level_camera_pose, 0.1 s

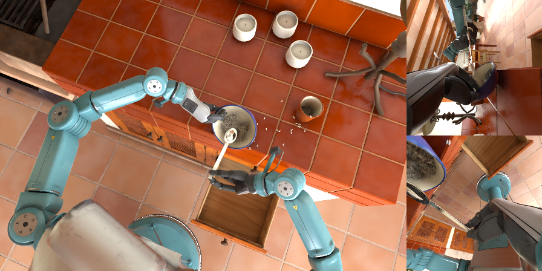R 26 885 120, -96 2 29, -7 95 -31, 0, tips 12 34 125, 25 45 124, 2 49 124. L 43 902 321, 71 67 23, -51 26 82, 0, tips 13 -41 124, 22 -53 124, 4 -56 124. Camera 1857, -1 97 26, 100 1 0
R506721280404502529493595469000t500500500i500500500m500500500 L511725330571567523449526582000t500500500i500500500m500500500

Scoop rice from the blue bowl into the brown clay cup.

R505726281405503531492594467000t503527490i495493496m503490495 Lt506472487i498516492m501513492
